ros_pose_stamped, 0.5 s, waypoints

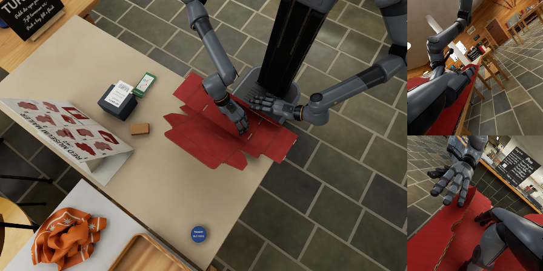R 514 50 817, 1 2 -100, 7 100 2, 96, tips 17 -10 122, 29 106 123, 6 109 124, -18 107 121. L 381 143 793, 12 -41 -90, -24 87 -43, 27, tips 58 -103 74, 33 -141 99, 6 -153 102, -22 -144 98. Base. Camera 930 245 1821, -26 -24 -93, -61 79 -4
right_pose: {position: {x: 0.5143, y: 0.0497, z: 0.8165}, orientation: {x: 0.033, y: 0.999, z: 0.012, w: 0.004}}
right_gripper: {position: 0.0960}
right_thumb: {thumb_x: 0.0167, thumb_y: -0.0103, thumb_z: 0.1215}
right_index: {index_x: 0.0291, index_y: 0.1063, index_z: 0.1234}
right_middle: {middle_x: 0.0056, middle_y: 0.1086, middle_z: 0.1243}
right_ring: {ring_x: -0.0180, ring_y: 0.1069, ring_z: 0.1211}
left_pose: {position: {x: 0.3807, y: 0.1426, z: 0.7930}, orientation: {x: -0.134, y: 0.967, z: -0.217, w: 0.032}}
left_gripper: {position: 0.0269}
left_thumb: {thumb_x: 0.0583, thumb_y: -0.1032, thumb_z: 0.0738}
left_index: {index_x: 0.0330, index_y: -0.1406, index_z: 0.0994}
left_middle: {middle_x: 0.0056, middle_y: -0.1526, middle_z: 0.1017}
left_ring: {ring_x: -0.0218, ring_y: -0.1438, ring_z: 0.0979}
base: {forward: 0.0000, left: 0.0000, turn_left: 0.000}

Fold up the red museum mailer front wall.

right_pose: {position: {x: 0.5117, y: 0.0483, z: 0.8054}, orientation: {x: 0.032, y: 0.999, z: -0.004, w: -0.003}}
right_gripper: {position: 0.0861}
right_thumb: {thumb_x: 0.0178, thumb_y: -0.0077, thumb_z: 0.1217}
right_index: {index_x: 0.0291, index_y: 0.1059, index_z: 0.1235}
right_middle: {middle_x: 0.0056, middle_y: 0.1045, middle_z: 0.1262}
right_ring: {ring_x: -0.0180, ring_y: 0.1068, ring_z: 0.1211}
left_pose: {position: {x: 0.3268, y: 0.1430, z: 0.7978}, orientation: {x: -0.141, y: 0.966, z: -0.216, w: 0.030}}
left_gripper: {position: 0.0270}
left_thumb: {thumb_x: 0.0581, thumb_y: -0.1033, thumb_z: 0.0738}
left_index: {index_x: 0.0333, index_y: -0.1436, index_z: 0.0950}
left_middle: {middle_x: 0.0056, middle_y: -0.1527, middle_z: 0.1016}
left_ring: {ring_x: -0.0222, ring_y: -0.1465, ring_z: 0.0901}
base: {forward: 0.0000, left: 0.0000, turn_left: -0.001}
